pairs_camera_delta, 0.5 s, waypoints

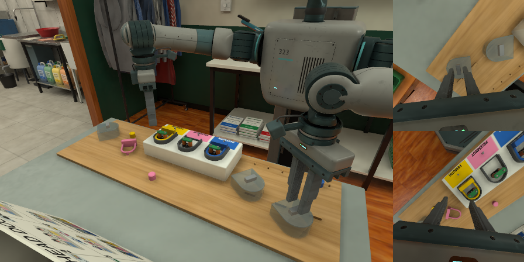R -148 -46 773, 3 87 50, 21 48 -85, 61. L 221 154 503, 3 86 50, -33 -47 82, 26. Camera 1327, -3 -86 -50

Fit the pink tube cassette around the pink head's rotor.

R: position x=-60 y=+23 z=+22 rotation rx=+1.7 ry=+49.7 rz=+29.2 grip=+4 | L: position x=+0 y=+0 z=+0
